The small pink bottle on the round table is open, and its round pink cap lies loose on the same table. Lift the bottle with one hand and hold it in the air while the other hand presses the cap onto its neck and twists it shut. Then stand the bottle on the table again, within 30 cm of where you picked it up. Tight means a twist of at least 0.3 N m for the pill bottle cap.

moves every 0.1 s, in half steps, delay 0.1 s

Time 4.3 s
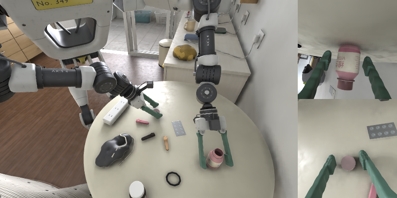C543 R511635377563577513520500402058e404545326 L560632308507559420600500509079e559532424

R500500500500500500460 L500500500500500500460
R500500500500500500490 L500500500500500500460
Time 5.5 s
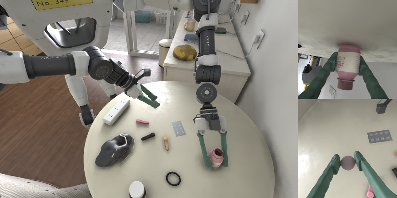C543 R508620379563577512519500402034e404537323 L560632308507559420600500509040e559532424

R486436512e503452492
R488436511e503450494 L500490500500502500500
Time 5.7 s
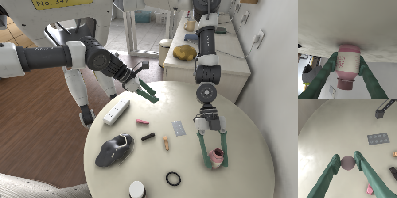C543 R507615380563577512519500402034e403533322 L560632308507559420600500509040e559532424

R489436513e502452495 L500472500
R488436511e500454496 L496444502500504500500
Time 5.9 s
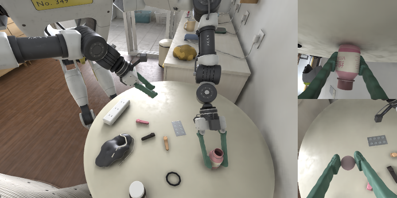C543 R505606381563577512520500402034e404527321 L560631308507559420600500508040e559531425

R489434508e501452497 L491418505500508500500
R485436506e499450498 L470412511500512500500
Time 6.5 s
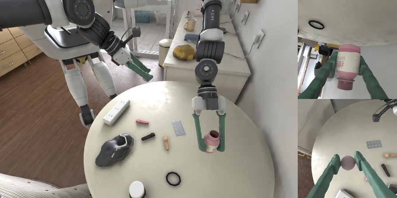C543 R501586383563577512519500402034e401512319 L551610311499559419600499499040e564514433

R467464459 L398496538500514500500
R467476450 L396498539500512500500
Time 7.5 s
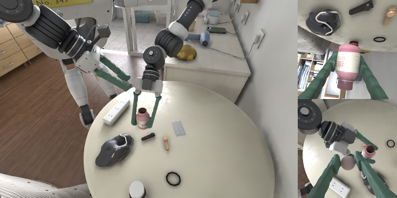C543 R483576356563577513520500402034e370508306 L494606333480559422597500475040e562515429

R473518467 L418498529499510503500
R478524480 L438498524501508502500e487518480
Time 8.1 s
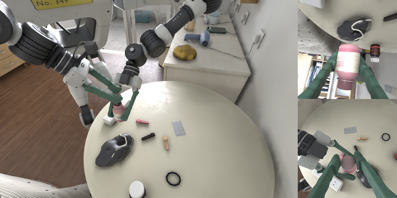C543 R475583348563577513520500402034e361514304 L470606342472559424594500465040e559523423

R496512502
R498508501
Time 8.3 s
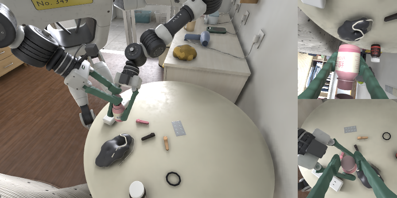C543 R475584348563577513520500402034e360515304 L470606342472559424594500465040e559523423

L500500500
hold
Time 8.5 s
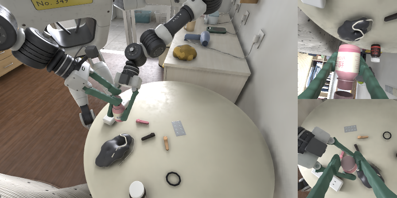C543 R474585348563577513520500402034e360516304 L470606342472559424594500465040e559523423

hold
R500500500
R501506502
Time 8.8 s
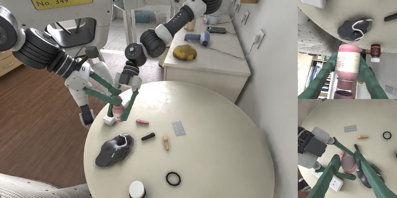C543 R474585348563577513520500402034e360516304 L470606342472559424594500465040e559523423

R499510503
R500510500
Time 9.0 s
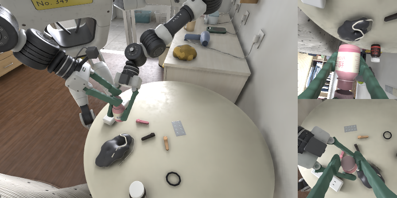C543 R474586349563577513520500402034e360516304 L470606342472559424594500465040e559523423

R500508500
R500508500
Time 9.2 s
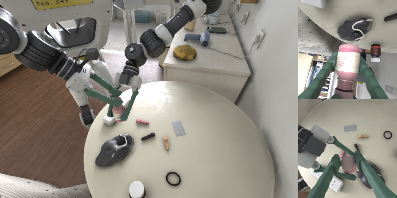C543 R474587349563577513520500402034e360517304 L470606342472559424594500465040e559523423

R500510500
R500510500
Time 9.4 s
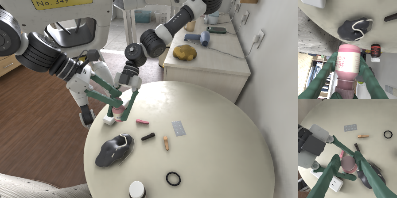C543 R474588349563577513520500402034e360518304 L470606342472559424594500465040e559523423

R500510500
R500508500
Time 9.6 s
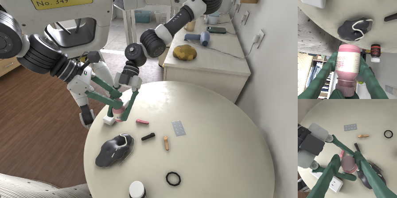C543 R474589349563577513520500402034e360519304 L470606342472559424594500465040e559523423

hold
hold
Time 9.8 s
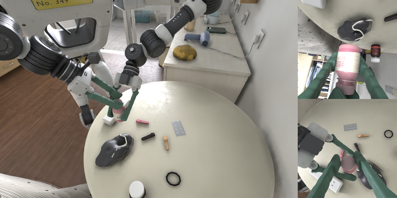C543 R475590349563577513520500402034e360519304 L470606342472559424594500465040e559523423

R498502501500500500517
hold
hold
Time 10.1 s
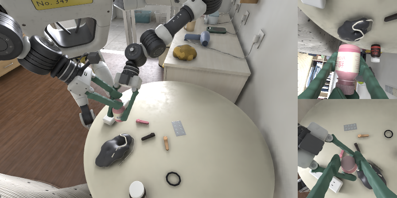C543 R474590349563577512520500402034e360519304 L470606342472559424594500465040e559523423

R500502500
hold
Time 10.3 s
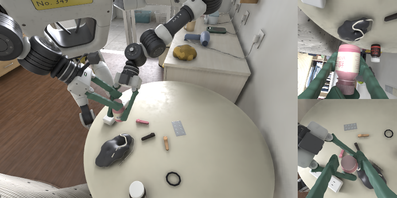C543 R474590349563577512520500402049e360520304 L470606342472559424594500465040e559523423

hold
R500500500497496504500e506482499
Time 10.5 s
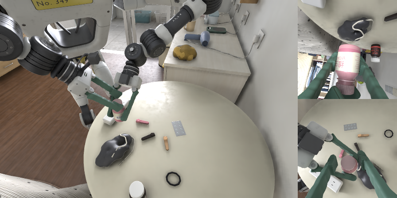C543 R474590349563577512520500402051e360520304 L470606342472559424594500465040e559523423

R500500500494488510500e524470503
R498498501487474518500
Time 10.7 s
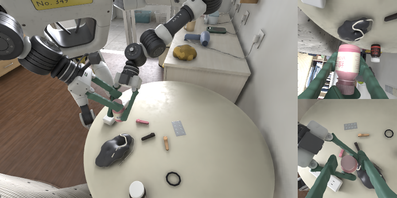C543 R474590349561578513522499402051e361518304 L470606342472559424594500465040e559523423

R496500502479458529500
R496502500474448536500
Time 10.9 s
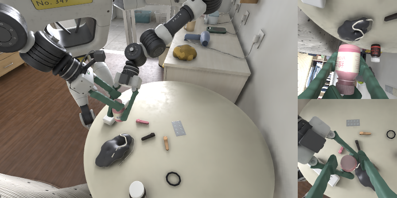C543 R474590349556582515530497405051e365514305 L470605342472559424594500465040e559523423

R496502500469442541500
R495504498469438544500
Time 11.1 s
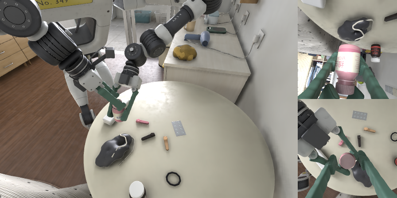C543 R473590349541590516549493413051e375506308 L470606342472559424594500465040e559523423

R495504498468438542500
R495504498471436535500e610436580
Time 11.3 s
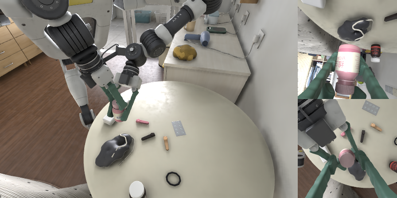C543 R473591348523597512569493428051e389498314 L470606342472559424594500465040e559523423

R496502497477430525500
R499500498487432514500
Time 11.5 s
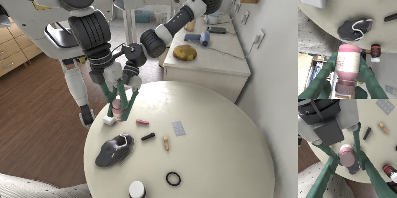C543 R472591348507600505585497448051e401491323 L470606342472559424594500465040e559523423

R499500498494442505500
R499502498498456501500
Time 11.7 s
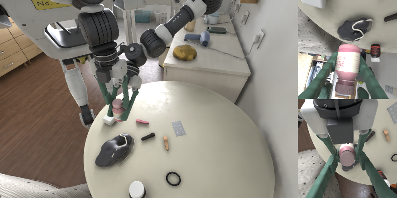C543 R472591348500600500597500477051e406487328 L470606342472559424594500465040e559523423

R500502500500468500500
R500500500500482500500
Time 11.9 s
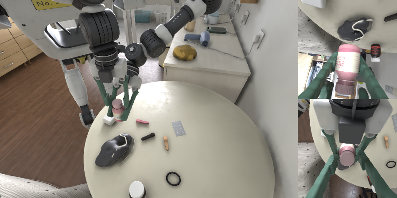C543 R472592348499600500600501493051e407486329 L470606342472559424594500465040e559523423

hold
hold
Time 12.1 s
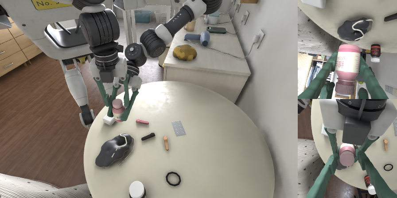C543 R472592348499600500600501498051e407485330 L470606342472559424594500465040e559523423

R500500500500500500460
R500500500500500500460
R500500500500500500460
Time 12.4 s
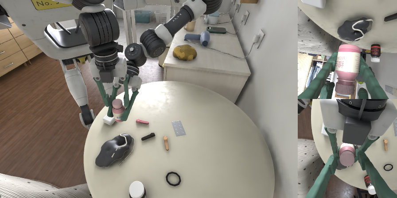C543 R472592348499600500600501498051e407485330 L470606342472559424594500465040e559523423

R500500500500500500460
R500500500500500500490
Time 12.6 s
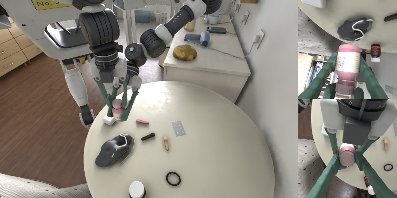C543 R472592348499600500600501498036e407485330 L470606342472559424594500465040e559523423

R500500500500500500490
R500500500500504500490
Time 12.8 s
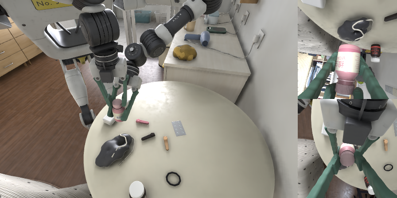C543 R472592348499600500600501498034e407485330 L470606342472559424594500465040e559523423

R500500500500522500500
R500500500500544500500
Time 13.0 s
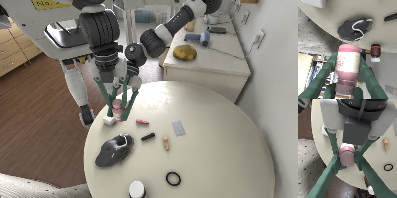C543 R472592348499600500600501497033e407485330 L470606342472559424594500465040e559523423

R500500500500570500500
R500500500500590500500
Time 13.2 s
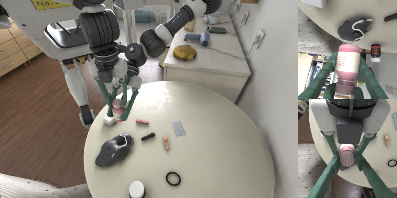C543 R472592348499600500599501486033e407487329 L470606342472559424594500465040e559523423

R500500500500600500500
R500500500500600500500
